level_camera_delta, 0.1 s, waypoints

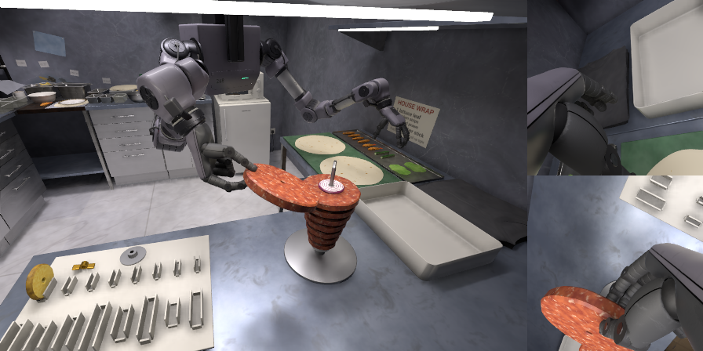R -29 244 427, 95 30 -5, -31 94 -17, 14, tips 15 31 124, 22 60 124, 5 60 124, -12 43 56, -28 40 51. L 525 383 970, 0 100 0, -63 0 78, 96, tips 15 12 123, 26 -105 124, 5 -106 125, -16 -106 122, -40 -102 103. Base. Camera 590, 0 50 87, 100 -1 0

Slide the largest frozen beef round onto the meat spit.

R555477547510494474486t506537482i499484494m500485493r500500500l500500500 L500500500 B500500500
